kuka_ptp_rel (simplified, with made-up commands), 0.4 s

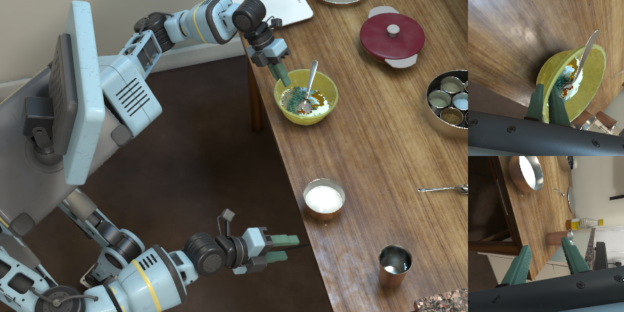R joints 131 2 -91 72 -108 29 -66, 659 206 127, 46 77 -45, 24 38 89, 50. L joints -17 53 84 113 88 -85 -105, 328 636 66, 57 -2 -82, 82 -1 57, 10. Torso joints 217. Camera 1145 -489 1651, -39 44 -81, 77 63 -4

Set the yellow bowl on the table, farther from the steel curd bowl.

R: PTP_REL {A1 -0.16, A2 -0.19, A3 -0.08, A4 -0.30, A5 0.09, A6 -0.09, A7 -0.18}
L: PTP_REL {A1 -0.86, A2 -1.07, A3 -1.15, A4 -0.60, A5 -0.14, A6 1.81, A7 -1.66}
L: GRIP(6.5)
SET_torso({t1 1.0})
